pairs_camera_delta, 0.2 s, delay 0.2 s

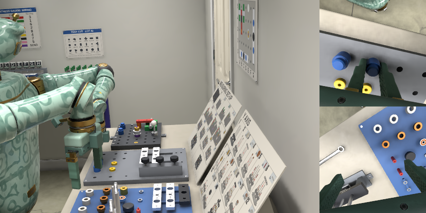R -185 172 1031, 5 96 27, 30 -28 91, 110. L -225 202 1491, 6 96 27, 2 -27 96, 24. Base. Camera 599, -6 -96 -27

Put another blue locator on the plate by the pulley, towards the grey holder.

R: position x=+0 y=+0 z=+0 | L: position x=+0 y=-19 z=-6 rotation rx=+0.0 ry=+0.0 rz=+0.0 grip=-24
